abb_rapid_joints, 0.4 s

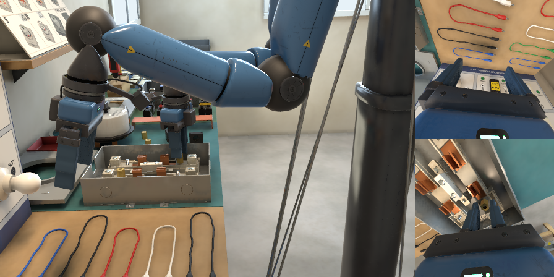R joints -26 -4 99 0 -96 -132, 381 -72 75, 0 0 -100, -38 -93 0, 25. L joints 11 10 106 0 -101 -11, 526 305 203, 24 5 -97, -1 100 5, 94. Torso joints 845. Base. Camera 303 926 475, 0 -94 -35, -100 1 -3
T_ROB_R: MoveAbsJ [-25.6,-3.6,99.1,-0.1,-95.7,-132.2], vmax, fine, tool0;
T_ROB_R: g_MoveTo 24.8;
T_ROB_L: MoveAbsJ [11.4,9.5,105.7,0.0,-101.0,-11.3], vmax, fine, tool0;
T_ROB_L: g_MoveTo 94.0;
Set_torso [845.0];
Set_base [0.0,0.0,0.0];

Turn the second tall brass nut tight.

T_ROB_R: MoveAbsJ [-25.6,-3.5,99.2,-0.1,-95.8,-132.4], vmax, fine, tool0;
T_ROB_R: g_MoveTo 0.0;
Set_base [-0.1,-0.2,0.0];
